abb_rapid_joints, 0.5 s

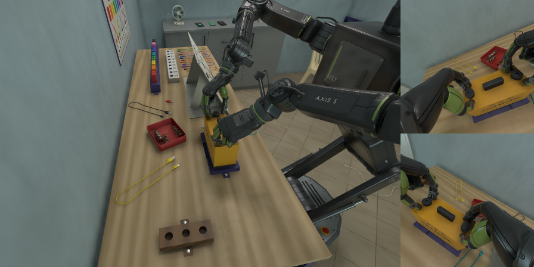R joints 112 38 -119 110 69 -41 82, 508 -69 139, -6 30 -95, 99 15 -2, 33, tips 14 23 124, 24 71 125, 6 72 125, -10 40 64, -21 39 59. L joints 110 37 -115 114 59 -53 100, 509 71 140, 2 -30 -95, -100 -5 0, 31, tips 15 -24 124, 24 -70 125, 6 -69 125, -10 -40 63, -21 -39 57. Torso joints 369. Base. Camera 671 503 566, -13 -73 -67, -98 18 0
T_ROB_R: MoveAbsJ [112.1,38.3,-118.9,110.1,69.0,-41.1,82.3], vmax, fine, tool0;
T_ROB_R: g_MoveTo 33.3;
T_ROB_R: Set_thumb [14.4,23.2,124.1];
T_ROB_R: Set_index [23.6,70.5,125.4];
T_ROB_R: Set_middle [6.4,72.4,124.7];
T_ROB_R: Set_ring [-9.6,40.1,64.0];
T_ROB_R: Set_little [-21.2,38.9,58.8];
T_ROB_L: MoveAbsJ [109.7,37.3,-115.1,113.7,59.1,-52.7,99.8], vmax, fine, tool0;
T_ROB_L: g_MoveTo 30.6;
T_ROB_L: Set_thumb [14.7,-24.1,123.7];
T_ROB_L: Set_index [24.3,-69.9,125.2];
T_ROB_L: Set_middle [6.0,-69.5,125.1];
T_ROB_L: Set_ring [-9.6,-40.5,62.9];
T_ROB_L: Set_little [-21.2,-39.4,57.0];
Set_torso [369.2];
Set_base [0.0,0.0,0.0];

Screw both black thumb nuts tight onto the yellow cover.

T_ROB_R: MoveAbsJ [104.4,40.9,-111.2,97.7,107.0,-36.4,17.9], vmax, fine, tool0;
T_ROB_R: g_MoveTo 34.1;
T_ROB_R: Set_thumb [14.6,23.1,124.1];
T_ROB_R: Set_middle [6.6,73.0,125.5];
T_ROB_R: Set_ring [-9.6,40.2,65.4];
T_ROB_R: Set_little [-20.8,38.6,59.0];
T_ROB_L: MoveAbsJ [106.7,18.2,-109.8,106.1,67.0,-92.9,150.6], vmax, fine, tool0;
T_ROB_L: g_MoveTo 31.7;
T_ROB_L: Set_thumb [14.7,-23.1,124.7];
T_ROB_L: Set_index [24.3,-70.0,125.2];
T_ROB_L: Set_middle [5.9,-69.5,125.3];
T_ROB_L: Set_ring [-9.6,-40.5,64.9];
T_ROB_L: Set_little [-21.6,-39.1,58.9];
